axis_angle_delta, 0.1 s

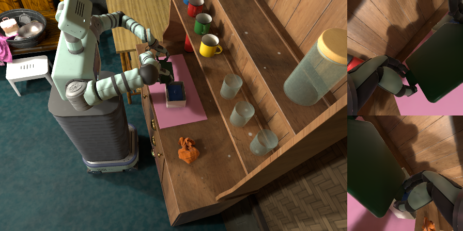R 438 48 115, 3 -22 -98, 100 2 2, 35, tips 12 16 104, 18 65 105, 3 63 105. L 434 230 115, -1 -7 -100, -100 -4 1, 34, tips 13 -15 104, 18 -64 105, 3 -60 105. Base. Camera 329 -838 1234, 11 50 -86, 99 -9 7

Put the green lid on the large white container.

right position: 1.7 -3.4 -0.1; rotation: -0.76 0.26 -0.59 0.5; gripper: 2.1; thumb: 0.0 0.6 -0.1; index: 0.0 -0.5 0.0; middle: 0.0 -0.1 0.0
left position: 1.7 -3.5 -0.1; rotation: -0.18 0.11 -0.98 0.5; gripper: 2.0; thumb: 0.0 -0.7 -0.1; index: 0.0 0.6 -0.1; middle: 0.0 0.1 0.0
base: 0.0 0.0 0.0
